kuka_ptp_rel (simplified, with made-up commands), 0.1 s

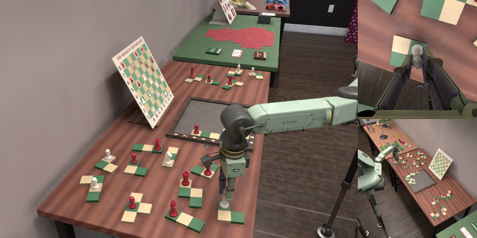R joints -72 99 99 49 77 89 3, 688 502 67, 0 0 -100, 35 -94 0, 17. Torso joints 618. Base. Camera 682 1183 731, 19 -83 -53, -97 -23 1

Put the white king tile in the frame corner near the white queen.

PTP_REL {A1 0.05, A2 0.38, A3 -0.17, A4 -0.16, A5 -0.17, A6 0.40, A7 0.08}
GRIP(0.3)
